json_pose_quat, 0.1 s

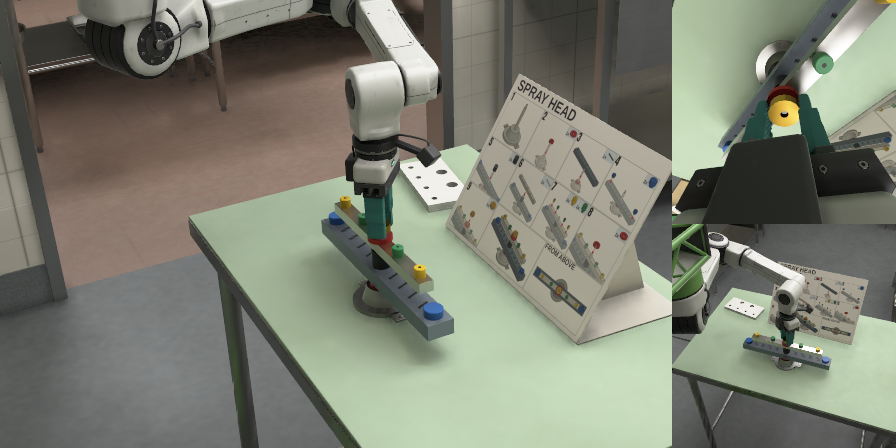R 619 -219 142, 0 0 -100, 66 76 0, 33. Base. Camera -1 -1540 935, 34 81 -47, 91 -41 -6
{"arm": {"position": [0.619, -0.219, 0.142], "rotation": [0.002, 0.350, 0.937, 0.000], "gripper": 0.033}, "base": [0.000, 0.000, 0.000]}

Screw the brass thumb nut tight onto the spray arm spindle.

{"arm": {"position": [0.618, -0.219, 0.142], "rotation": [0.002, 0.568, 0.823, 0.000], "gripper": 0.023}}
